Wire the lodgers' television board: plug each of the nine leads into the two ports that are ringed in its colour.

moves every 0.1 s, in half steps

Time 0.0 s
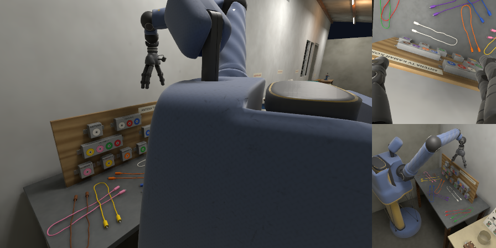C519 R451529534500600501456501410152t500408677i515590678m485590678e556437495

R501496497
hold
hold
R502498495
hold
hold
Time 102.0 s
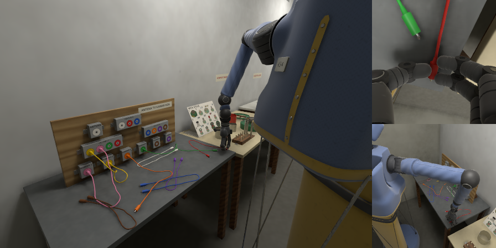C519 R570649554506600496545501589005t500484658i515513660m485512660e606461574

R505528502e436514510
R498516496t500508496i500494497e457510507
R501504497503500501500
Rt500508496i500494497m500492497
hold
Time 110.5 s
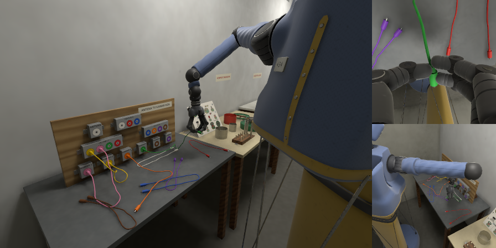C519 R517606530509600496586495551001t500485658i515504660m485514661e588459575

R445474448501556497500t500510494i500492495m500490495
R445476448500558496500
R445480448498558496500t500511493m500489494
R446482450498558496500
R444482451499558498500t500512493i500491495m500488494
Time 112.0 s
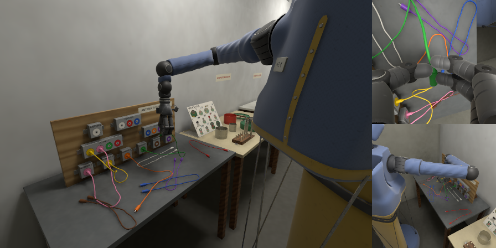C519 R469596493498599484550487414000t500486659i515504660m485514661e549488573

R430502462498556501500
R429506465496556502500e450530481
R428510467496554502500t500518488i500486491m500483491e449528480
R427514470499552503500e445530477
R424518474499552503500t500519487i500485490m500482490
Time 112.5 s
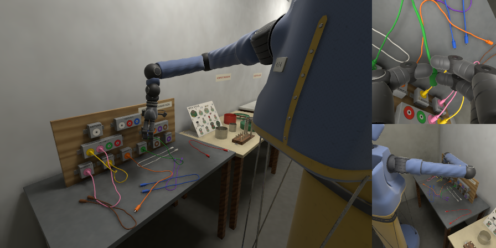C519 R449598484490598484501484401000t500486659i515503660m485513661e534498567

R420518475499552503500
R420520475499550503500
R416518475499548503500t500520486i500484489m500481489
R412518477499546503500
R409516476499542503500t500521485m500480489
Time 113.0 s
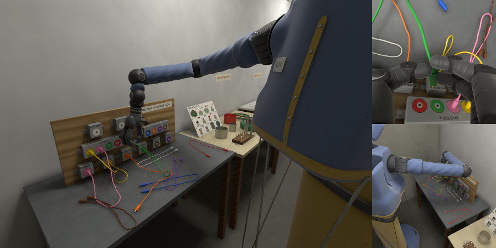C519 R426604478482598489456482412000t500486659i515503660m485513661e517508558

R408516478500536504500e437530454
R417518492502524504500t500522484i500483488m500480488e446522459
R427520509
R447520520501502502500
R467516524t500523483i500482487m500479487
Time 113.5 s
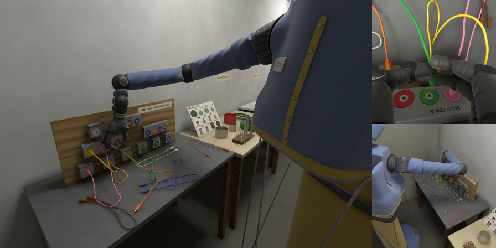C519 R402611477480598493438482424000t500486659i515503660m485513661e504514548

R485508516
R498502505t500521485i500484489m500481489
Rt500519487i500486490m500482490
Rt500516489i500488492m500485492
Rt500513492i500491494m500488494
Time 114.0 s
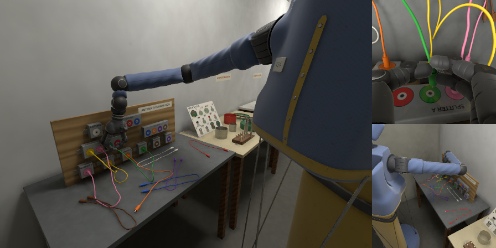C519 R399612479479598493438481424000t500486659i515503660m485513661e504515548

Rt500512492
hold
R504494498
hold
R504496498
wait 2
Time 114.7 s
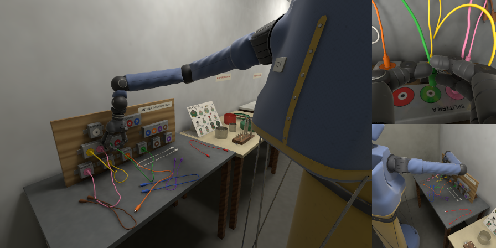C519 R400612479479598493438481424000t500486659i515503661m485513661e504515548

R496494502500508500500
R494494505498516501500
R492494506497516499500
R494494505497512499500
R493494503
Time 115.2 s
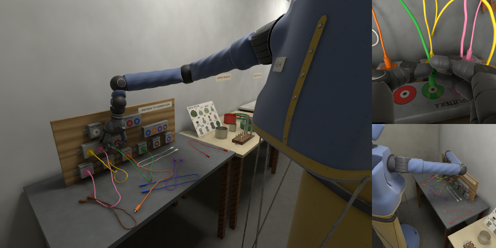C519 R398612481479598494430480431000t500486659i515503661m485513661e503515547

R494496505501502502500
R493496508
R493496508
R491496509t500514492
R488496512t500516490i500488492m500486493
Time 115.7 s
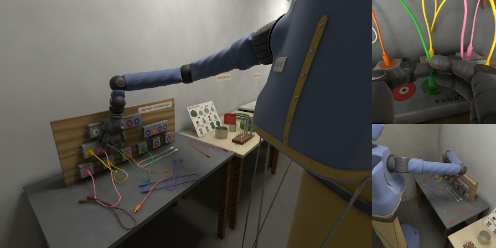C519 R396612482478597494430480431000t500486659i515503661m485513661e503515547

R486496513t500518488i500487491m500484491
R486496513t500520486i500485489m500482490
R486496513t500522484i500483488m500481489
R493496508t500524482i500482486m500479487
R495496504i500482487
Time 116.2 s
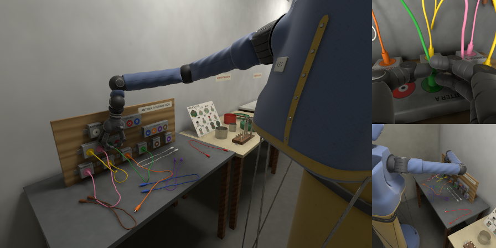C519 R395612483478597494430480432000t500486659i515502660m485513661e503515547

R500496500
hold
hold
Rt500524483i500483487m500479488
Rt500517488i500491492m500486492
Rt500503496i500507497m500499497
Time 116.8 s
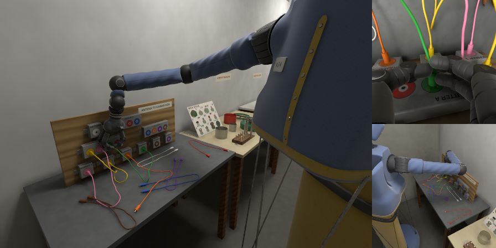C519 R395612483478597494430480432000t500486659i515502660m485513661e503515547

Rt500492500i500518499m500508499
Rt500490501i500518500m500509500
Rt500490501i500515501m500509501
R504496498t500495500i500506501m500504501
Rt500500499i500501500m500501500
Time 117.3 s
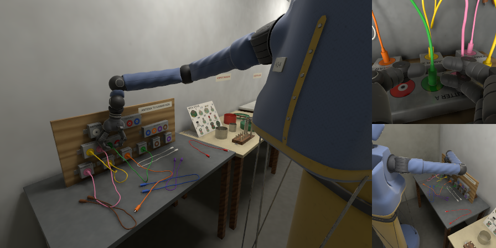C519 R394612484478597494430480432023t500476659i515522660m485521660e503515547

R507492497i500499500
R515476491
R529462482
R557460465
R583468455499496498500
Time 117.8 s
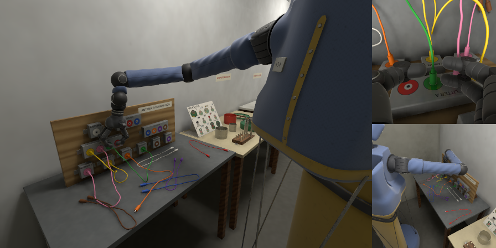C519 R401606480478597494430480432022t500477659i515522660m485522660e505513549

R599478481501482497500e545478536
R603490514501466497500e567470549
R604500538500458496500e580466553
R599506547500452496500e583464552
R592508546501448497500
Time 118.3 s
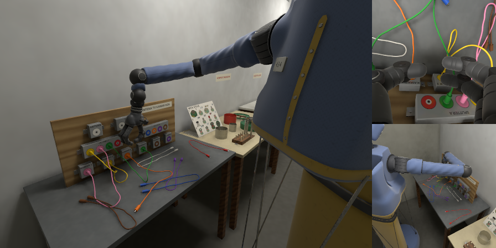C519 R427604483482598490453482414022t500477659i515522660m485522660e523505562

R589508545503446497500
R586508544503446497500
R584510543503444497500
R582510544504442498500
R581510542504442498500
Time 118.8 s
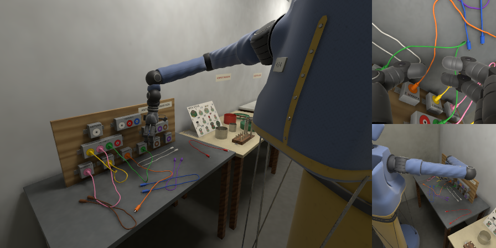C519 R450608495490599486502486401022t500477659i515522660m485522660e541496570

R580508540504442498500
R580508540504440498500
R578508539503438501500
R578510539503440501500
R578510539504440500500
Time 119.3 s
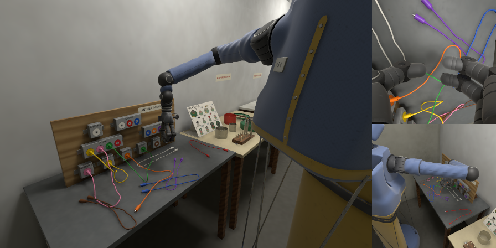C519 R469611505498599486550489414022t500477659i515522660m485522660e556486575

R578510539505438502500
R578510539503438503500
R580510540503440503500
R578512541502440504500e551460505
R580512540502440504500e550460503
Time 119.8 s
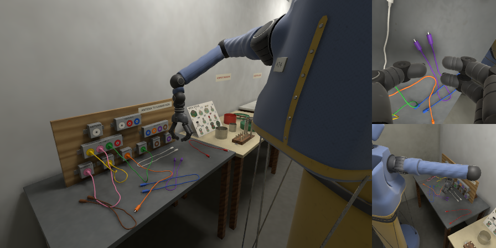C519 R492615518503599490591493460022t500477659i515522660m485522660e568475576

R580514540502442504500e549460501
R580514540502442504500e544454500
R582518539502444504500e543454498
R583520541500446504500e542452496
R584526543500446504500
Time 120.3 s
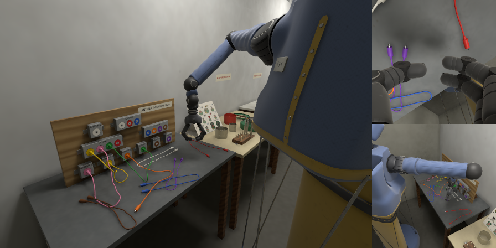C519 R514620529504600493599497512022t500477659i515522660m485522660e581463576

R584532543500448504500
R578546539500454504500
R566560533500458504500
R542568520501466502500
R521568508501474502500
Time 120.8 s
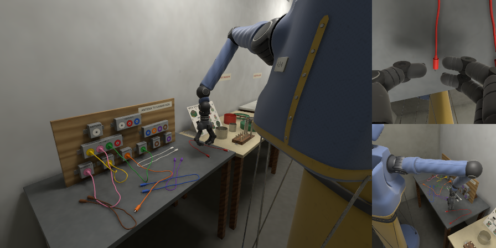C519 R532633538504600495587499549022t500477659i515522660m485522660e582459575

R507558501
R502540499500496500500
R501520497
hold
hold
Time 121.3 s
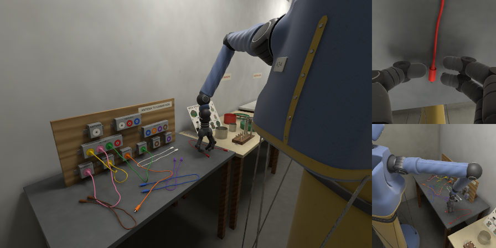C519 R533645539504600495582500557022t500477659i515522660m485522660e577466576

hold
hold
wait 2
R499498498
hold
hold
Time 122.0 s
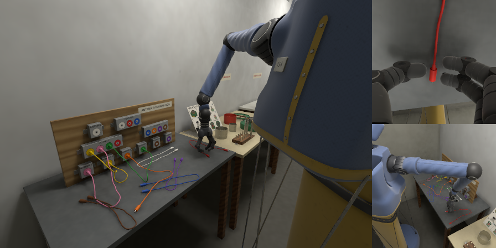C519 R532645539504600495582500557022t500477659i515522660m485522660e577466576

hold
R507508492501504502500
R510520489501506502500
R510526489500506500500
R509524491
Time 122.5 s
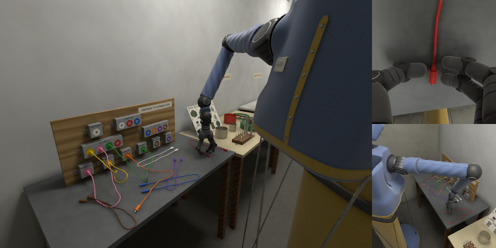C519 R534650537503600495584500554022t500477659i515522660m485522660e575468576

R507520492
R504514494
hold
R501500497
Ri500500501
hold
Rt500504500i500497501m500496500
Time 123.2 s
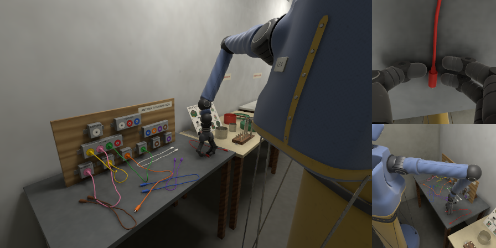C519 R534652537503600495584500554022t500477659i515521659m485522660e573471577

Rt500505500i500496501m500495500
Rm500495500
Rt500503500i500496501m500495500
Rt500503500i500496501m500495500
Rt500503500i500496501m500495500
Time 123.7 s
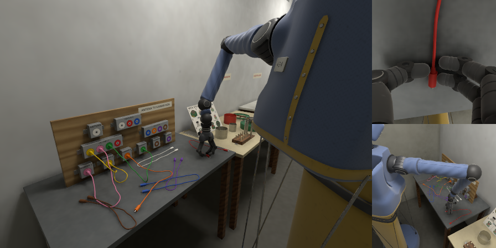C519 R534652537503600495584500554010t500483659i515516659m485515660e573471577

Rt500504500i500496501m500498500
Rt500498500i500496501m500501500
Ri500496501
Ri500495500m500500499
hold
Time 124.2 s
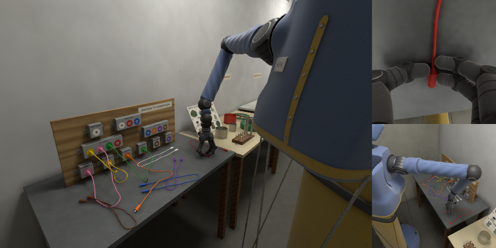C519 R534652537503600495584500554008t500482659i515510659m485515660e573471577

Ri500496501
Ri500496501
Ri500496501
Rt500505498i500498499m500497499
Rt500511495i500495497m500493497
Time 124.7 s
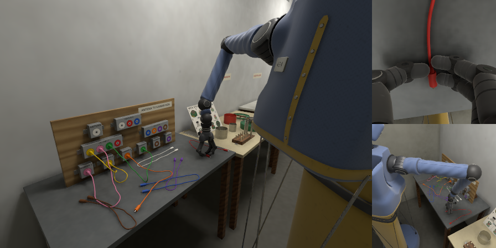C519 R534652537503600495584500554005t500482658i515505659m485514660e573471577

R501496497t500508497i500497498m500494498
R501480497t500504499i500499499m500497499e513492500
R501458497500502500500i500498500m500496499e524474500
R498430496500510500500t500504498i500497499m500495498e534456497
R492410493501518497500t500503499i500498499m500497499e542450496
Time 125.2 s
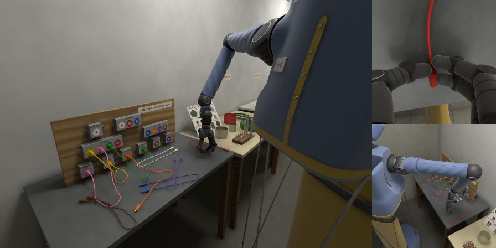C519 R534644536503600495586500551002t500485658i515505660m485513660e578465576

R478402486501528497500m500497499
R467404480501536497500i500498499
R458410475498542496500
R452416472498544496500
R449420471500546496500
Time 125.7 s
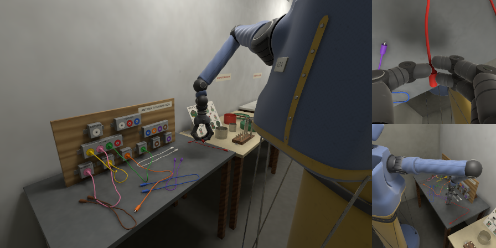C519 R525620531503600494598498520002t500485659i515505660m485513660e587455575

R448424469499548494500
R446428465497550495500e501512502
R443434462498552496500e495518504
R442440461498552496500e485524505
R439446458498552496500e474528505
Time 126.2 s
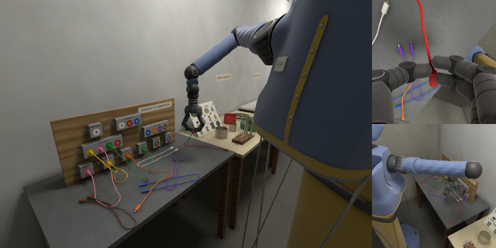C519 R510601523503600491596495473002t500485659i515505660m485513660e587458575

R438454456496554495500e471532504
R437460454496554495500
R436464452497554497500
R435468451497554499500
R436476448497554497500
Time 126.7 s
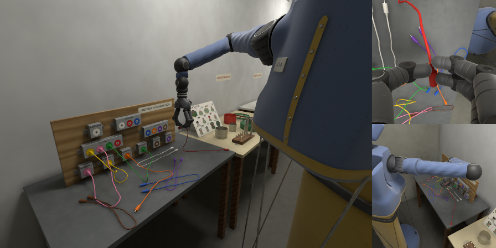C519 R492591511500599487571491430002t500485659i515505660m485513660e576467576

R434482449497554497500
R431486450497554499500
R430492453497554499500
R428500454497554499500
R427504457496552502500
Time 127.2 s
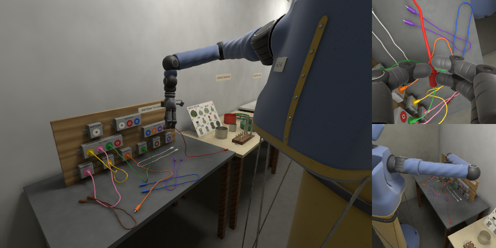C519 R472589498495599485528487405002t500485659i515505660m485513660e559481575

R424510460496552502500
R422516465496552502500
R421526468498550501500
R423532472499550503500
R422536474499548503500e441544477
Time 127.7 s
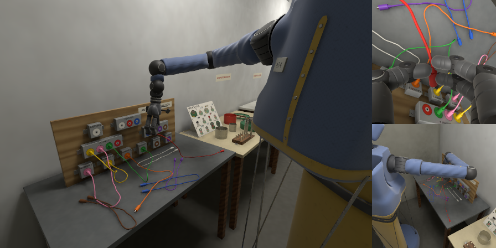C519 R450595490487598487481484403002t500485659i515505660m485513660e541495570

R418536476500546504500e436540472
R414536476500544504500
R410534478500542504500
R408530483500538504500
R407526490500532504500
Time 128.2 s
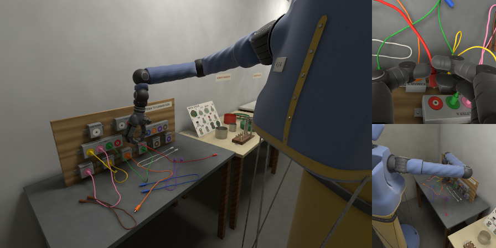C519 R426605484481598492445482419002t500485659i515505660m485513660e523508561

R414524505499520503500
R429524518501508502500
R450520525
R471514522
R487506515
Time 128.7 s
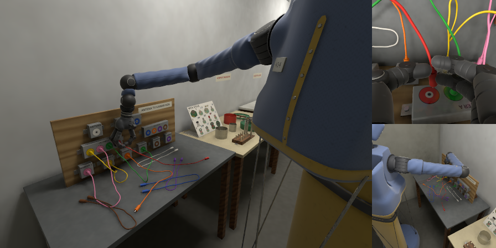C519 R409611488480598493437482424002t500485659i515505660m485513660e514514555

hold
hold
R504496498501500502500
hold
R502496499
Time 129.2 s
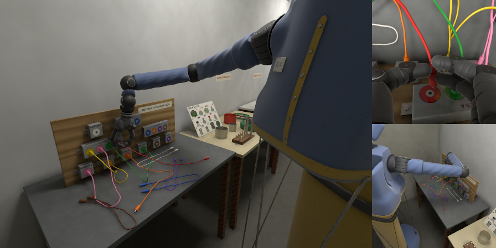C519 R408612489479598493438481424002t500485659i515505660m485513660e514514555

R498496501498506501500
R497496503497512499500
R495496504497514497500
R495494504497514497500
R497494503497512499500
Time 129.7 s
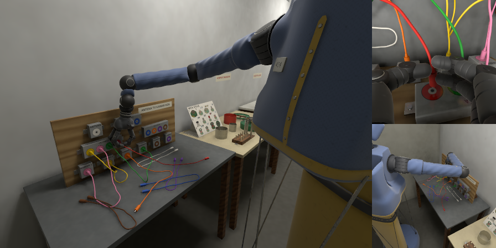C519 R407612490479598493432480430002t500485659i515505660m485513660e514514554

R499496503497510499500
R499496503
R495496504
R492496506
R490496507
